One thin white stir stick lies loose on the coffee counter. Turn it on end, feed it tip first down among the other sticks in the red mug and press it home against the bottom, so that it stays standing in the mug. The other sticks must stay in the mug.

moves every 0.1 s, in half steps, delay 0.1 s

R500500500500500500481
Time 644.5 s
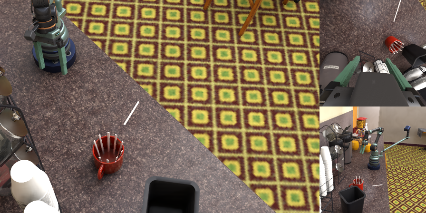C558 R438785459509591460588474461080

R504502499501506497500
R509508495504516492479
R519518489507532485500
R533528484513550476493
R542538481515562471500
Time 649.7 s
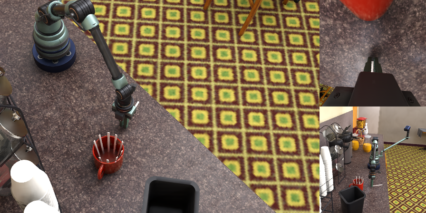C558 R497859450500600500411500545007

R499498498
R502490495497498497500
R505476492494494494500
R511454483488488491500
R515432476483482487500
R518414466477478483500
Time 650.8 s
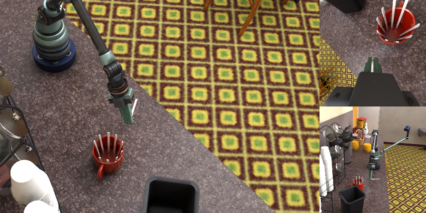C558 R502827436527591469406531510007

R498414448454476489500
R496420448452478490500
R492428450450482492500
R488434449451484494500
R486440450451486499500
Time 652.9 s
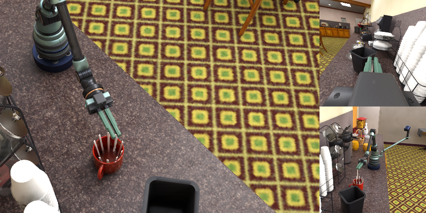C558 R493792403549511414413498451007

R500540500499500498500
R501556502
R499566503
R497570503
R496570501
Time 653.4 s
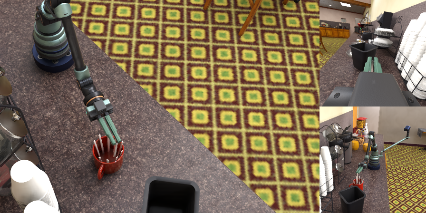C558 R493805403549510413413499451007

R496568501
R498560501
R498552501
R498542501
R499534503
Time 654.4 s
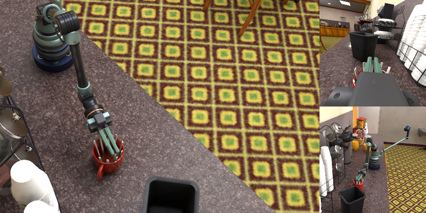C558 R492825404549510413413499451007

R500502500
R500504500
R500504500502500499500
R500504500503500501500
R502506499503500501500
R501506497503500501500
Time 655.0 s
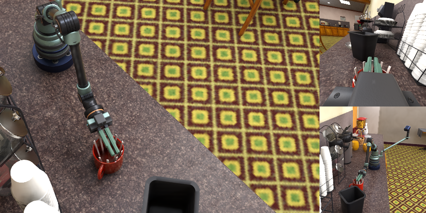C558 R492826404549512413413499451007

R501506497
R499506498
R500506500
R500508500
R501508502503500501500
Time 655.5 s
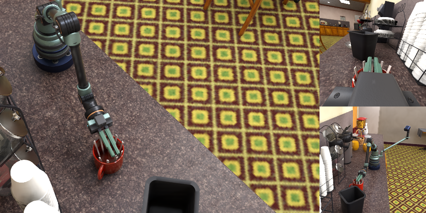C558 R492827403549512413413499451007

hold
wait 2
R500500500
R499502503503500501510
R499502503501500502504
hold
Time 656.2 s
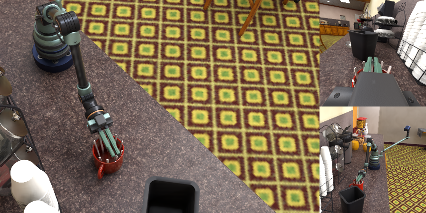C558 R492827403549513414413499451007

R500500500500500500500
R500498500
R500492500
R498482501
R498468505503500501500
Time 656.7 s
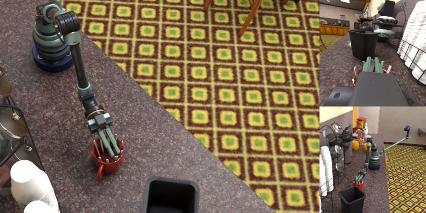C558 R492826403549513414413499451011

R495454510506500504500
R490440519511500507500
R483432530516500509500
R478432540521500511500
R476436545524500513500
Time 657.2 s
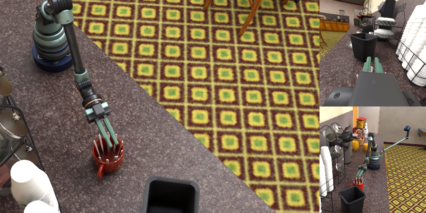C558 R490813407548522415413499451011

R474444546526500514500
R477454542524500513500
R482470532519500510500
R489484521511500507500
R495492508505500502500
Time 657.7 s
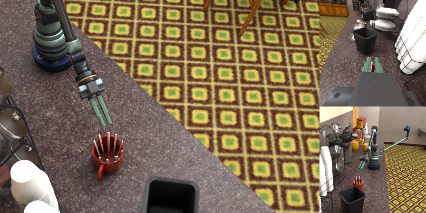C558 R484800418544544422413499451011

hold
hold
R500500500
hold
hold
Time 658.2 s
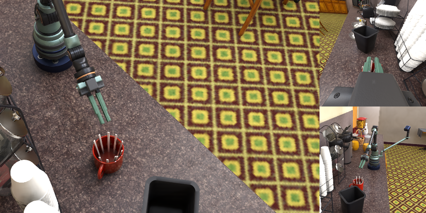C558 R483799420543546423413499451011

hold
hold
hold
hold
hold
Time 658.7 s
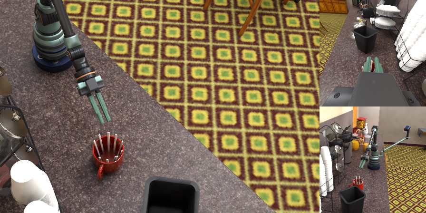C558 R483799420544546423413499451011

done
